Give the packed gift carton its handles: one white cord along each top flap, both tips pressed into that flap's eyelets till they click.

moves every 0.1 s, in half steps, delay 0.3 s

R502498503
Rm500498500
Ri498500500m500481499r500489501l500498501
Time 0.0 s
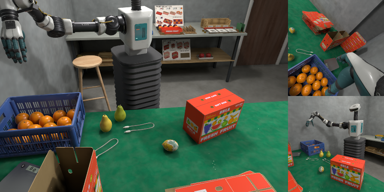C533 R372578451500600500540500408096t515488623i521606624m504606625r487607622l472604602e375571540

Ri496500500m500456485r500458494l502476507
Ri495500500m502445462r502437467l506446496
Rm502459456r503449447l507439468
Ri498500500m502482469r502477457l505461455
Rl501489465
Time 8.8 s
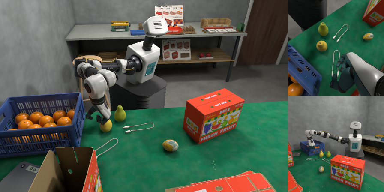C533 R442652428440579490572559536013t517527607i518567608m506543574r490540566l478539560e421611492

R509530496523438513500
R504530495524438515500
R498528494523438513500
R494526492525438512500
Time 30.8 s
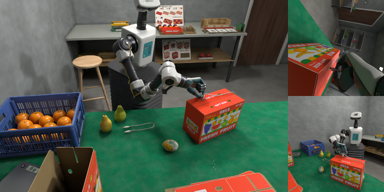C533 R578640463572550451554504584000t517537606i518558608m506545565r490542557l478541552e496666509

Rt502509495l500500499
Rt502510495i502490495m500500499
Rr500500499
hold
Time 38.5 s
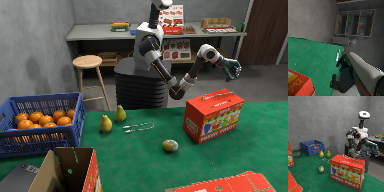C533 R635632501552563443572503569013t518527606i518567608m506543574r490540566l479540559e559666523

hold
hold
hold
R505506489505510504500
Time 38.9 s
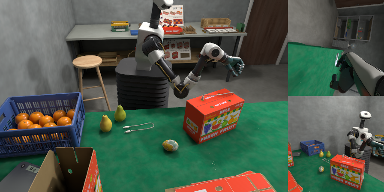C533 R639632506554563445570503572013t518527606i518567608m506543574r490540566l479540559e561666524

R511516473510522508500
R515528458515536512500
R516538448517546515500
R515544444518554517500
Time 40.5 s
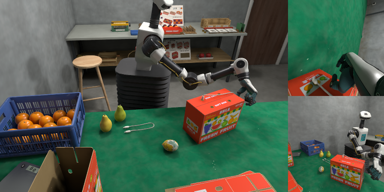C533 R638663475449573454582524448013t518527606i518567608m506543574r490540566l479540559e578653535

R494484574460538512500
R484490580470530508500
R474500566477522506500
R472510533488514503500
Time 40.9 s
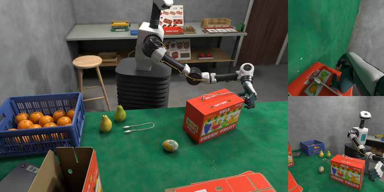C533 R636663477430556456560513421013t518527606i518567608m506543574r490540566l479540559e582647540

R478510507
R486506497
hold
hold
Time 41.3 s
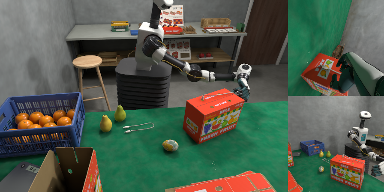C533 R632663490420545460544500410013t518527606i518567608m506543574r490540566l479540559e582649547

hold
hold
R493510490499498498500
R484524477495498496500
R475538466492498496500
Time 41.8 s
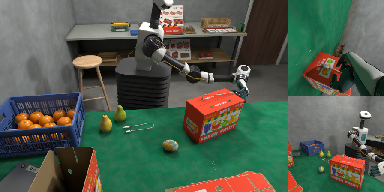C533 R631664490420545461544500410013t518527606i518567608m506543574r490540566l479540559e582649547

R473540463492498496500
R471534467493500497500
R474520476496500498500
R479508487
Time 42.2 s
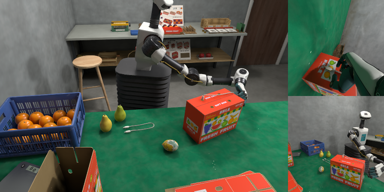C533 R628671484422546458545496411013t518527606i518567608m506543574r490540566l479540559e577656544

R484500494
hold
hold
Rt499506500i500494500
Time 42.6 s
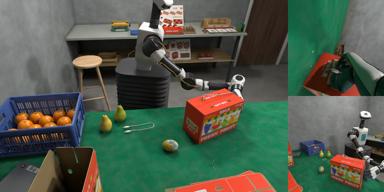C533 R623675479422546457545493411013t518527606i518567608m506543574r490540566l479540559e574660542

R497498502t500506500i500497499
Rt500510497i501491496m500500497r500501498l500500498
Rt502515493i503486493r500500497
R498496501t502515493i503486493m500500497r500500497l501500497
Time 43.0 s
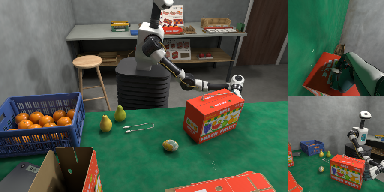C533 R623675479422546457545493411010t518529606i518564607m506543574r490540566l479540559e573660542

Rt501511495i502490496m500500497r500500497
Rt500507497i500493498m500500497r500500497l501501498
Rt500503498i499496499m500500497r500500497l500500498
Rm500500497r500500497l500500498
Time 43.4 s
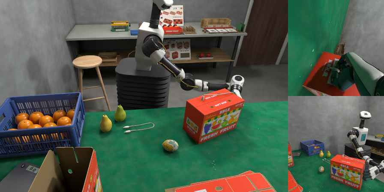C533 R623675479422546457545493411000t519537604i520559605m506543571r490540563l479540557e573660542

Rt500506498i501493498m500500497l500500498
Rm500500497r500501497l500501498
Rm500500497l500501498
R497494502t501509496i502491496m500501498l500501498
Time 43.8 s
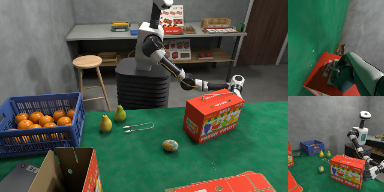C533 R623675479422546457545493411000t518537604i518559606m506543568r490540560l479540554e573660542

R503488505t501510495i502490495m500501498r499501499
R509482511t501511494i502489494m500501499l500501499
R516470516503500501500t501507496i501493496m500501499r500501499l500501499
R514462517507502500500t500504497i501495497r500501499
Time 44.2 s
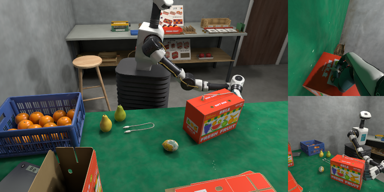C533 R623675479422545457545493411000t518537605i519558607m506544564r490541557l478541552e574660542

R501474512t500504498r500502499
R488492503504502499500i501496498
Ri501495498
R494498499502500499500
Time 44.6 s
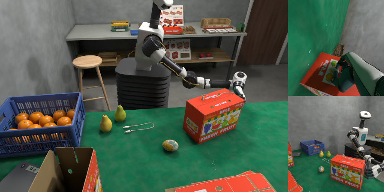C533 R626669482422547459545496411000t518537605i519558607m506545563r490542556l478542551e577656543

hold
hold
R498494504
R498488504
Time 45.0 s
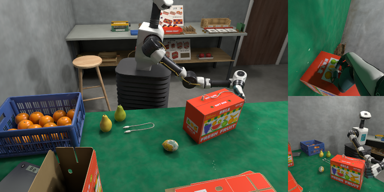C533 R624670482422548460544498410000t518537605i519558607m506545563r490543556l478542551e576657542

R498478501e502478499
R498466501499500498500e500458500
R497456502e499442498
R495454503e498438501
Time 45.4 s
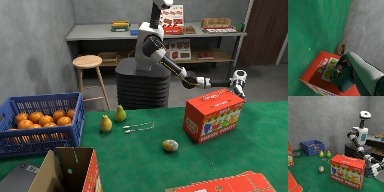C533 R624669482422548460544498410000t518537605i519558607m506545563r490543556l478542551e576657543

R499444503e502434499
R499444503e502436499
R499450503e500440500
R498456501e499442498
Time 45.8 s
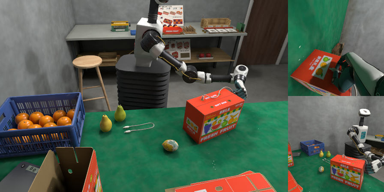C533 R624658482422548460544497410000t518537605i519558607m506545563r490543556l478542551e576644543

R498456501e499442498
R497454502e499444498
R497456502e500444500
R498458504e500444500
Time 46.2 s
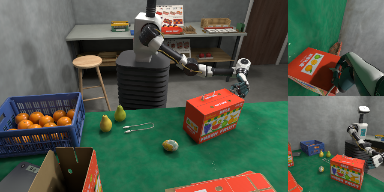C533 R624648482422548460544497410000t518537605i519558607m506545563r490543556l478542551e575631543

R499456503e502442499
R498458501e502444499
R497460502e499446498
R497454502e500444500
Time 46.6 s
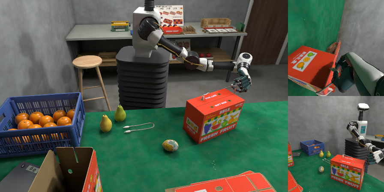C533 R624640482422548460544497410000t518536606i519558607m506545563r490543556l478542551e575622543

R498456504e502442499
R498456504e502442499
R498454501e502442499
R498452501500500500500e503442498
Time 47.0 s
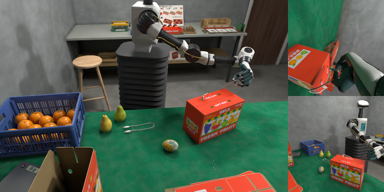C533 R624630482422548460544497410000t518536606i519558607m506545563r490543556l478542551e575608543

R497456502e502446499
R497464502e502448499
R498476504e502456499
R498486504
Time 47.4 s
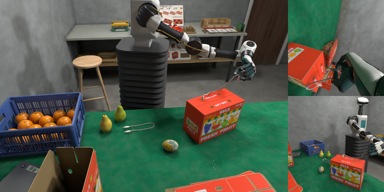C533 R624622482422548460544497410000t518536606i519558607m506545563r490543556l478542551e575599543

hold
hold
hold
R498492501500500500500
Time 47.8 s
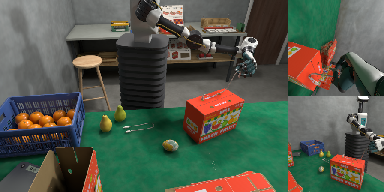C533 R624619482422548460544498410000t518536606i519558607m506545563r490543556l478542551e575591543

hold
R497494502
hold
hold
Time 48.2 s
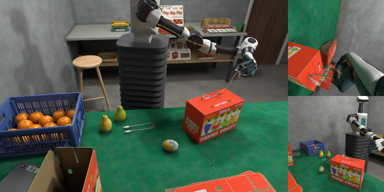C533 R625619482422548460544498410000t518536606i519558607m506545563r490543556l478542551e575591543

hold
R498498501503494501500
R500504500507488503500
R502510499511478505500
R502510496513468506500
R501508494512458507500
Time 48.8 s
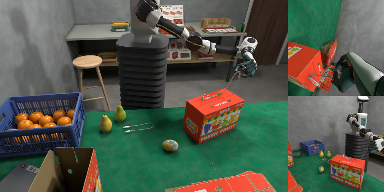C533 R625620481423548458548500412000t518536606i519558607m506545563r490543556l478542551e574593543

R496504493510454508500t501506497i501494497
R487504492506452508500t501507497i501493497
R479504487502452506500t501508496i501492496
R468508481498452501500t501507497i501493497
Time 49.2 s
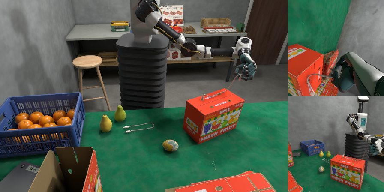C533 R626622480433549444568510427000t518536606i519558607m506545563r490543556l478542551e568602544

R456514474494452499500t500504498i500496498
R445518472493452497500
R440518475493450493500
R440514485493448490500l500499501
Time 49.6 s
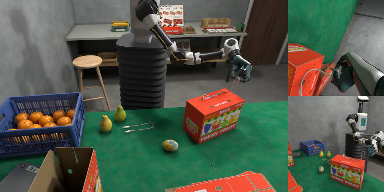C533 R620625474459547422591512459000t518536606i519558608m506545563r490543556l478542551e547621542

R441512498495448489500m500500501r500500501
R450506515498452489500t500505498i501495497
R463502524501460490500
R475498524503472493500t500507497i501494497r500500499
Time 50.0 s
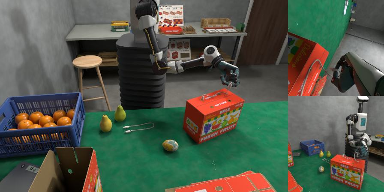C533 R611629470489545411599507491000t518536606i518558608m506545563r490543556l478542551e526630536

R486498519502484496500t501508496i502493496m500500499
R496498512502492499500t500507497l501501499
Rt500504498i500496498
Rt500503499i500497498l501500500
